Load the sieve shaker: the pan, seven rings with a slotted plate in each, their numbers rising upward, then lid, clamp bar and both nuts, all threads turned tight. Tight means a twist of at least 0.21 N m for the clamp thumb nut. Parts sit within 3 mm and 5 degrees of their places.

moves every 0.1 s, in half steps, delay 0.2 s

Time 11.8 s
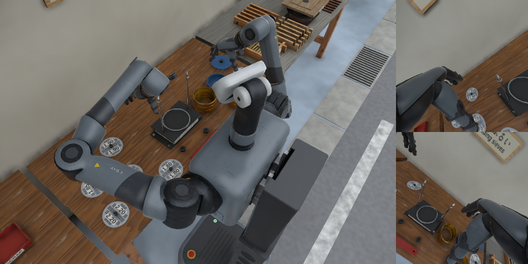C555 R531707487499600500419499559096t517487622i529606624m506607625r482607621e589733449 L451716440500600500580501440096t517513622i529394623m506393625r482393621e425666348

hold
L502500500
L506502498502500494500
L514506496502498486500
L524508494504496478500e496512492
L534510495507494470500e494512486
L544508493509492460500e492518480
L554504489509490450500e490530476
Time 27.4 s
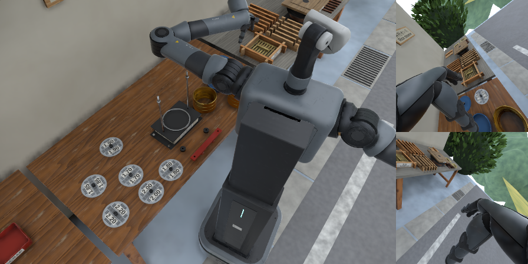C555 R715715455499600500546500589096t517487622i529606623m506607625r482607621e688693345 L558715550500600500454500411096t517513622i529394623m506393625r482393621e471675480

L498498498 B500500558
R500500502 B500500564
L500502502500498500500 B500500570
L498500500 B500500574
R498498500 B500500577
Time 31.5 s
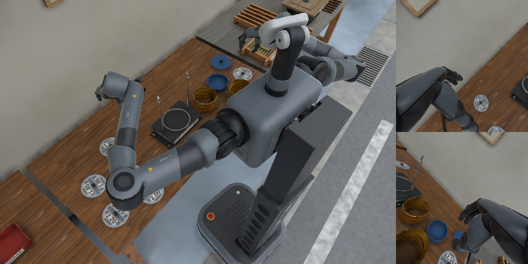C555 R566740551483598507409482538043t517516624i526575625m506577625r485576621e661707479 L424715440500600500566500425096t517513622i529394623m506393625r482393621e458675332

R496560502502468512500t500503500m500495500r500496500
R496562502500468512500t500504500i500497500m500498500
R496562502500468512500t500503499i500497499
R496558502500470512500t501513497i499492498m500496499
R496548500500474510500t500502500i500499500m500499500
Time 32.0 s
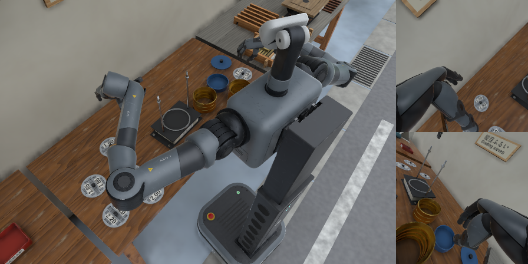C555 R565756551470595502405470509024t517525624i525566625m506566625r486566621e655716480 L424715440500600500566500425096t517513622i529394623m506393625r482393621e458675332

R498536500500480506500i500502501m500501500
R500518500500490504500m500502500
hold
hold
hold
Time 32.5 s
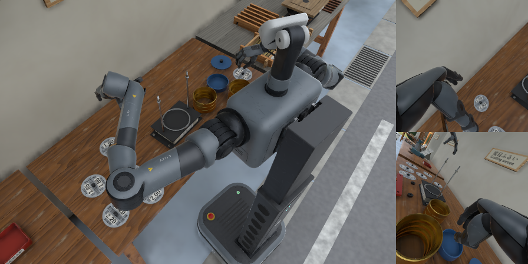C555 R563767552463593495408462489017t517530623i525564625m506564625r486565621e647722484 L424715440500600500566500425096t517513622i529394623m506393625r482393621e458675332

hold
B505500500
B517500501
B531500501
B540500500
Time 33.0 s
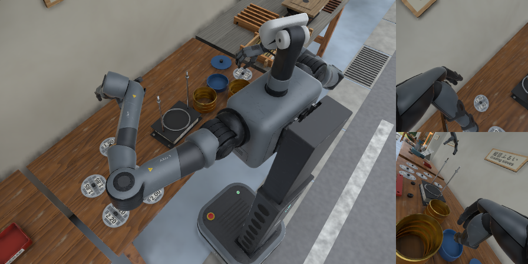C555 R563767552462592495408462489019t517529624i525565625m506565624r486565621e646722484 L424715440500600500566500425096t517513622i529394623m506393625r482393621e457675333

B538500500
B527500500
hold
hold
hold
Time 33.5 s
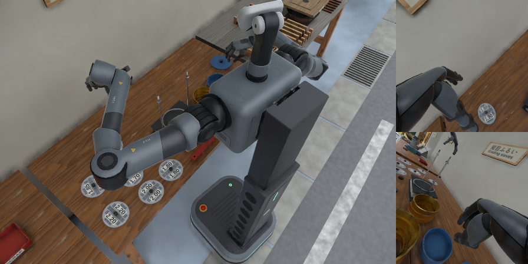C555 R551768566463593495408463489019t517529624i525565625m506565624r486565621e635722497 L411716454500600499566499425096t517513622i529394623m506393625r482393621e446675346

hold
R494504506
hold
hold
hold
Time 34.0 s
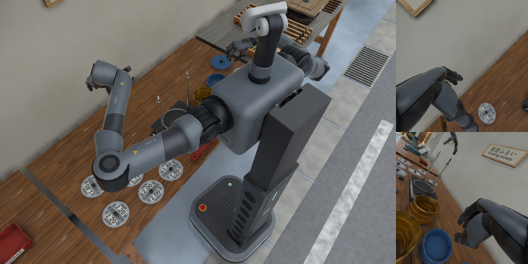C555 R552767565462592496408462489019t517529624i525565625m506565624r486565621e635722497 L412714453500600500566501425096t517513622i529394623m506393625r482393621e446675346

hold
hold
R498522502
R498544502
R500568500
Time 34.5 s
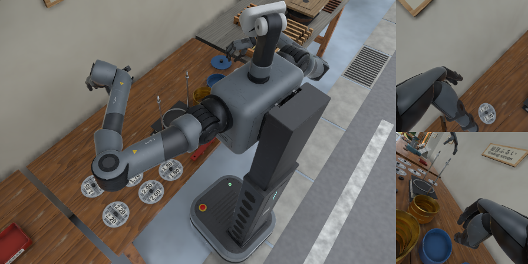C555 R551767565462593495408462489019t517529624i525565625m506565624r486565621e634722498 L412715453500600500566500425096t517513622i529394623m506393625r482393621e446675346

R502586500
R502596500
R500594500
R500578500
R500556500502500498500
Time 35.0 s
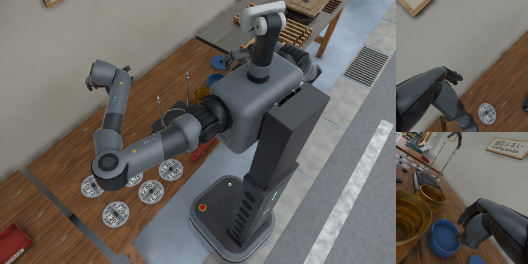C555 R551784565462592495408462489019t517529624i525565625m506565624r486565621e627729497 L412715454500600500566500425096t517513622i529394623m506393625r482393621e446675346

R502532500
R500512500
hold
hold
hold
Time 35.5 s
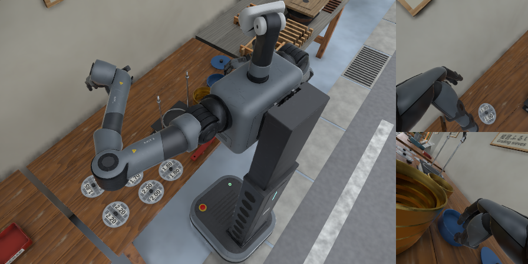C555 R551800566463593496408462489019t517529624i525565625m506565624r486565621e621732498 L412715454500600500566500425096t517513622i529394623m506393625r482393621e446675346

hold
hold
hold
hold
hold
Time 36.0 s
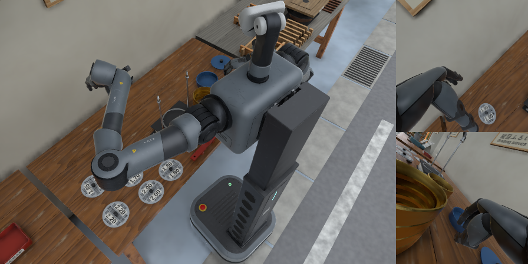C555 R551800566463593496408462489019t517529624i525565625m506565624r486565621e621732498 L412715454500600500566500425096t517513622i529394623m506393625r482393621e446675346

R490492504
R476480510500498500500
R460468515500494500500
R448460519500494500500
R442456521500494500500e475486534
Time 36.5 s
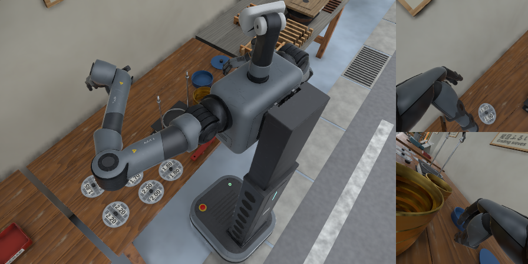C555 R548798567463593496408462489019t517529624i525565625m506565624r486565621e620732499 L412715454500600500566500425096t517513622i529394623m506393625r482393621e446675346

R442456521500494500500
R452462517500494500500
R464472513500496500500
R480484506
hold
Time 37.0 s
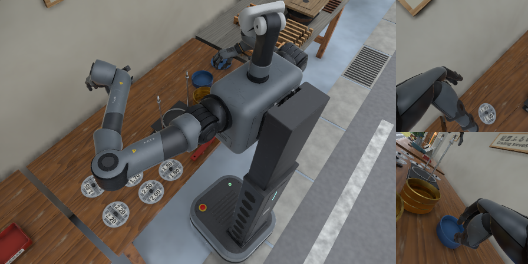C555 R534787572463593493409463483019t517529624i525565625m506565624r486565621e613729508 L411715454500600500566500425096t517513622i529394623m506393625r482393621e446675346

hold
hold
R500502502
R500510502e500510502 L500510500e500510500
R500526500e500526502 L500526500e500526500
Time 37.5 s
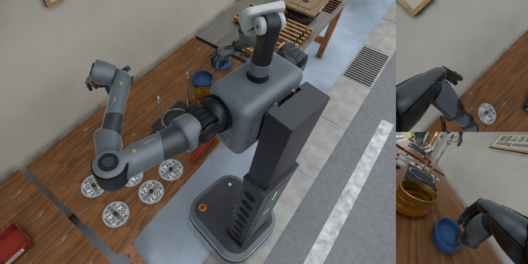C555 R532785573463593493409463482019t517529624i525565625m506565624r486565621e612729509 L412715454500600500566500425096t517513622i529394623m506393625r482393621e446675346

R500540498e500538500 L500542500e500540500
R500548500e496542500 L500548500e500544500
R500548500e496542500 L500548500e500542500
R500542500e498540500 L500542500e500540500
R500530500e504538500 L500530500e500536500
